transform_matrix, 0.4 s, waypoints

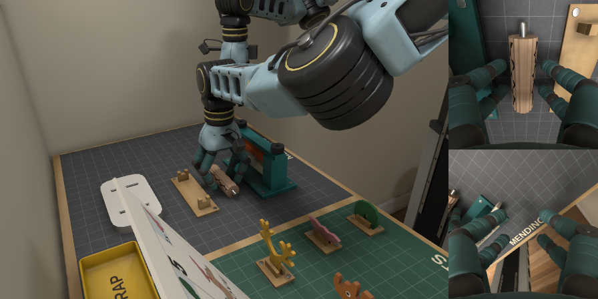R 384 -198 144, 0 0 -100, -24 -97 0, 37, tips 18 -27 131, 19 27 131, -19 26 131, -19 -26 131. L 414 -3 21, 0 0 -100, 87 49 0, 39, tips 19 28 131, 19 -27 131, -19 -28 131, -19 28 131. Base. Camera 369 613 411, 5 -89 -46, -100 -5 -3
right matrix: 0.970 -0.244 0.000 0.384 -0.244 -0.970 0.001 -0.198 0.000 -0.001 -1.000 0.144; gripper: 0.037; thumb: 0.018 -0.027 0.131; index: 0.019 0.027 0.131; middle: -0.019 0.026 0.131; ring: -0.019 -0.026 0.131
left matrix: -0.489 0.872 -0.002 0.414 0.872 0.489 0.000 -0.003 0.001 -0.002 -1.000 0.021; gripper: 0.039; thumb: 0.019 0.028 0.131; index: 0.019 -0.027 0.131; middle: -0.019 -0.028 0.131; ring: -0.019 0.028 0.131
base: 0.000 0.000 0.000

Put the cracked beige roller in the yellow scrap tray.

right matrix: 0.970 -0.244 0.001 0.384 -0.244 -0.970 0.001 -0.198 0.001 -0.002 -1.000 0.143; thumb: 0.018 -0.026 0.131; middle: -0.019 0.026 0.130
left matrix: -0.489 0.872 -0.001 0.414 0.872 0.489 -0.001 -0.002 0.000 -0.001 -1.000 0.020; gripper: 0.011; thumb: 0.019 0.018 0.129; index: 0.019 -0.015 0.129; middle: -0.019 -0.015 0.129; ring: -0.019 0.016 0.129
